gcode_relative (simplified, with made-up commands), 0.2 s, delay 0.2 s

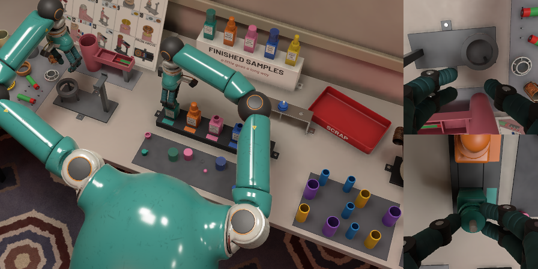R 496 135 108, -3 1 -100, -100 -1 3, 19, tips 0 -18 145, 12 17 146, -12 18 146. L 456 482 183, 0 0 -100, 17 99 0, 28, tips 0 23 146, 12 -22 147, -12 -22 146. Base. Camera -477 -301 1520, 52 18 -84, 35 -94 2

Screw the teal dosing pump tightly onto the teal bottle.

T1 G91 G1 X-1.5 Y-0.8 Z-1.0 A-0.3 B0.0 C-25.1 S4.0
T2 G91 G1 X0.0 Y0.0 Z0.0 A0.0 B0.0 C0.0 S28.3
